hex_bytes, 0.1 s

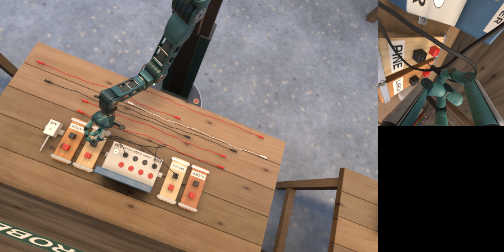R -281 1084 226, -50 49 -71, -28 -87 -40, 15, tips 0 29 107, 6 4 149, -9 5 151. Base. Camera 1194, 15 95 27, 99 -16 0

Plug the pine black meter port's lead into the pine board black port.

7FC7F68077F87FF80DE8A800800800800800800800800800800800800
